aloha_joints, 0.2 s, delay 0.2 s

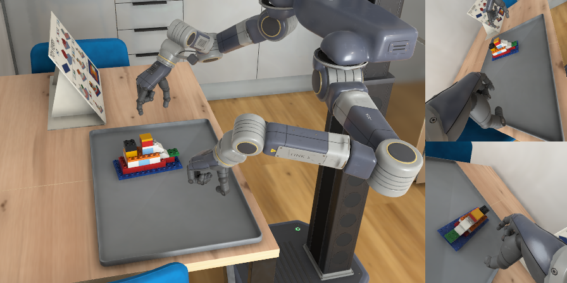R joints 44 61 -69 110 48 -86 29, 492 -122 147, 0 0 -100, 93 37 0, 47, tips 15 5 123, 15 89 124, 6 44 74, -10 40 66, -21 39 59. L joints 85 80 -84 105 104 -68 -39, 418 290 142, 0 0 -100, -58 82 0, 26, tips 16 -19 106, 16 -75 107, 7 -43 74, -10 -40 66, -21 -40 59. Torso joints 499. Base. Camera 663 1242 907, -21 -81 -54, -97 24 2
[1.479, 1.390, -1.468, 1.827, 1.809, -1.189, -0.678, 0.27, 0.016, -0.019, 0.106, 0.016, -0.075, 0.107, 0.007, -0.043, 0.074, -0.010, -0.040, 0.066, -0.021, -0.040, 0.059, 0.766, 1.064, -1.196, 1.922, 0.830, -1.493, 0.503, 0.49, 0.015, 0.005, 0.123, 0.015, 0.089, 0.124, 0.006, 0.044, 0.074, -0.010, 0.040, 0.066, -0.021, 0.039, 0.059, 0.499, 0.000, 0.000, 0.000]

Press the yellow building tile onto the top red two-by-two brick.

[1.478, 1.389, -1.469, 1.826, 1.808, -1.189, -0.678, 0.26, 0.016, -0.019, 0.107, 0.016, -0.075, 0.107, 0.007, -0.044, 0.073, -0.010, -0.041, 0.066, -0.022, -0.040, 0.060, 1.087, 1.022, -1.174, 1.939, 1.162, -1.444, -0.042, 0.50, 0.014, 0.004, 0.123, 0.015, 0.090, 0.124, 0.006, 0.044, 0.074, -0.010, 0.040, 0.066, -0.021, 0.039, 0.059, 0.500, 0.000, 0.000, 0.000]
